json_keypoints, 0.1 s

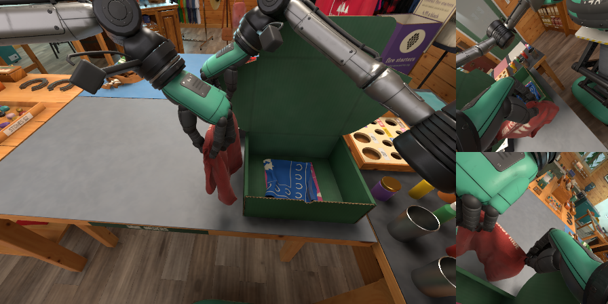R 527 68 250, 2 1 -100, -6 100 0, 0, tips 14 38 125, 18 51 126, 4 47 126, -13 47 122, -28 49 109. L 375 69 252, 0 0 -100, 14 99 -1, 5, tips 13 -35 125, 21 -54 126, 4 -55 124, -13 -51 122, -28 -51 110. Base. Head 6 40. Camera 134 8 506, 68 7 -73, 10 -100 -1
{"right": {"points": [524.7, 67.8, 370.3, 527.5, 58.4, 250.3, 526.3, 78.4, 250.4], "thumb": [14.0, 38.0, 124.9], "index": [18.4, 51.1, 125.7], "middle": [3.6, 46.8, 125.6], "ring": [-12.7, 46.9, 121.8], "little": [-28.0, 48.9, 109.4]}, "left": {"points": [375.6, 69.1, 372.1, 377.1, 80.8, 252.1, 373.6, 56.2, 252.2], "thumb": [13.3, -34.6, 124.7], "index": [21.4, -53.5, 126.0], "middle": [4.0, -55.4, 124.2], "ring": [-13.1, -50.6, 121.9], "little": [-27.6, -50.6, 109.7]}, "base": [0.0, 0.0, 0.000], "head": [0.097, 0.701]}

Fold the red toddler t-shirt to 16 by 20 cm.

{"right": {"points": [520.4, 66.3, 366.4, 533.7, 57.4, 247.0, 532.4, 77.4, 247.1], "thumb": [17.4, 64.5, 113.6], "index": [19.6, 35.4, 119.0], "middle": [4.7, 39.8, 121.7], "ring": [-12.7, 47.4, 121.8], "little": [-27.1, 49.6, 109.3]}, "left": {"points": [382.4, 68.1, 369.3, 383.5, 77.5, 249.3, 380.8, 57.7, 249.4], "thumb": [18.1, -60.3, 114.3], "index": [19.5, -39.2, 119.4], "middle": [4.2, -51.5, 122.5], "ring": [-12.2, -46.5, 120.0], "little": [-27.5, -50.5, 109.7]}}
